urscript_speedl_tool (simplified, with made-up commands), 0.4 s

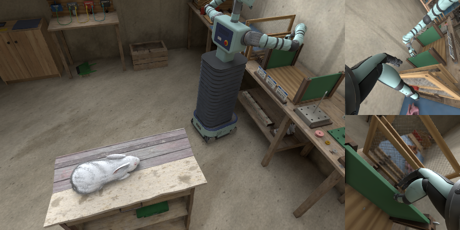R 1069 991 1935, 2 100 -5, -25 5 97, 23, tips 13 21 104, 18 56 106, 3 56 105. L 710 777 2228, 28 94 -19, -79 34 51, 81, tips 13 10 103, 18 -89 104, 3 -89 105. Base. Camera 1241, 0 71 71, 100 0 0

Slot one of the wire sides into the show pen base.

right: speedl(in_tool([0.006, 0.110, -0.138, 0.01, 0.00, -0.01]), a=5)
right: rq_move(183)
right: set_thumb([0.000, 0.000, 0.000])
right: set_index([0.000, 0.000, 0.000])
right: set_middle([0.002, 0.000, 0.000])
left: speedl(in_tool([0.001, -0.001, 0.000, 0.00, 0.00, 0.00]), a=5)
left: rq_move(0)
left: set_thumb([0.000, 0.000, 0.000])
left: set_index([0.000, 0.000, 0.000])
left: set_middle([0.000, 0.000, 0.000])
set_base([0.000, 0.000, 0.000])
